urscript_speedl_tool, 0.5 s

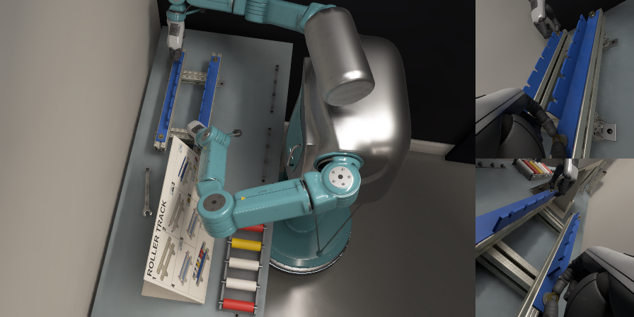R -148 1504 1095, 0 100 0, -21 0 -98, 2, tips 17 34 107, 18 60 108, 6 43 74. L -64 1502 748, 0 100 0, 63 0 -78, 3, tips 18 -34 106, 18 -59 108, 7 -44 64. Base. Camera 2365, 4 91 42, 100 -4 0

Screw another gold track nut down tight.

speedl(in_tool([0.000, 0.000, 0.000, 0.00, 0.00, 1.48]), a=5) # right
rq_move(255) # right
set_thumb([0.004, 0.023, -0.016]) # right
set_index([0.006, -0.025, -0.015]) # right
set_middle([0.000, 0.000, -0.009]) # right
speedl(in_tool([-0.001, 0.004, 0.001, -0.01, 0.01, -1.49]), a=5) # left
rq_move(233) # left
set_thumb([0.000, 0.007, 0.001]) # left
set_index([0.000, -0.008, 0.000]) # left
set_middle([0.000, 0.002, 0.007]) # left
set_base([0.000, 0.000, 0.000])
